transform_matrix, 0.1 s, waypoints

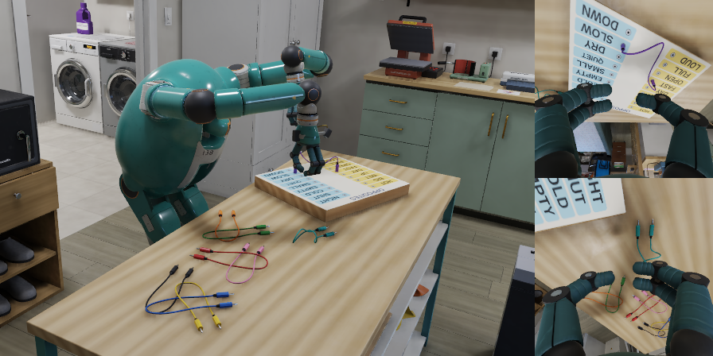R 592 -190 167, 7 -5 -100, 88 -47 8, 22, tips 0 -20 130, 12 19 131, -12 19 131. L 434 105 224, 25 0 -97, 1 100 1, 29, tips 0 24 130, 12 -22 131, -12 -22 130. Base. Camera 1199 -1539 705, -45 82 -35, 87 49 6
right matrix: 0.471 0.880 0.069 0.592 0.882 -0.468 -0.045 -0.190 -0.008 0.082 -0.997 0.167; gripper: 0.022; thumb: 0.000 -0.020 0.130; index: 0.012 0.019 0.131; middle: -0.012 0.019 0.131
left matrix: -0.968 0.005 0.252 0.434 0.007 1.000 0.005 0.105 -0.252 0.006 -0.968 0.224; gripper: 0.029; thumb: 0.000 0.024 0.130; index: 0.012 -0.022 0.131; middle: -0.012 -0.022 0.130
base: 0.000 0.000 0.000

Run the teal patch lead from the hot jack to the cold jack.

right matrix: 0.462 0.884 0.076 0.643 0.887 -0.459 -0.044 -0.183 -0.004 0.087 -0.996 0.093; thumb: 0.000 -0.021 0.130
left matrix: -0.969 0.006 0.247 0.435 0.008 1.000 0.008 0.105 -0.247 0.010 -0.969 0.224; thumb: 0.000 0.023 0.130; middle: -0.012 -0.023 0.131
